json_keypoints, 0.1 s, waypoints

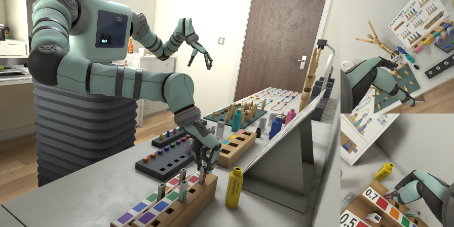R 602 -319 100, 1 0 -100, 97 -22 1, 0, tips 13 30 104, 13 49 105, 6 37 53. L 359 331 266, 0 0 -100, -100 0 0, 81, tips 13 10 103, 18 -89 104, 3 -90 105. Base. Camera 722 -863 396, -36 89 -29, 91 40 10
{"right": {"points": [600.7, -319.7, 220.0, 591.6, -317.0, 100.0, 611.4, -321.5, 100.1], "thumb": [13.3, 30.3, 104.0], "index": [13.2, 48.9, 105.3], "middle": [5.6, 37.5, 52.8]}, "left": {"points": [359.3, 331.1, 386.2, 309.0, 330.8, 266.2, 409.6, 330.8, 266.2], "thumb": [12.8, 10.4, 103.3], "index": [17.8, -89.1, 104.2], "middle": [3.4, -89.6, 105.2]}, "base": [0.0, 0.0, 0.000]}

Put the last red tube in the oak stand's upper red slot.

{"right": {"points": [600.1, -318.3, 220.9, 589.8, -316.5, 100.8, 612.7, -321.6, 101.1], "thumb": [13.2, 27.6, 104.0], "index": [13.2, 51.3, 105.3], "middle": [5.5, 37.0, 53.4]}, "left": {"points": [359.6, 330.8, 386.2, 309.3, 330.5, 266.2, 409.9, 330.5, 266.2], "thumb": [12.7, 10.3, 103.3], "middle": [3.4, -89.5, 105.2]}, "base": [0.8, -0.3, -0.001]}
